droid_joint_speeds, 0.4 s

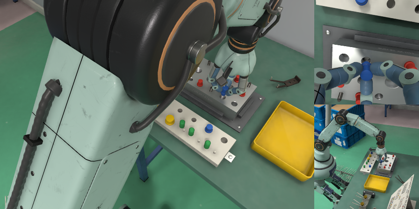R joints -2 22 86 0 60 -67, 519 22 87, 0 0 -100, 35 94 0, 12, tips 0 -15 146, 12 7 147, -12 7 147. Torso joints 149. Base. Camera 95 -108 591, 42 39 -82, 65 -76 -2

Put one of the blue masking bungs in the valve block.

[0.00, 0.03, 0.02, 0.00, -0.05, 0.00, 1.00, 0.000, 0.009, -0.005, -0.007, -0.004, -0.006, 0.007, -0.004, -0.006, 0.000, 0.000, 0.000, 0.000]
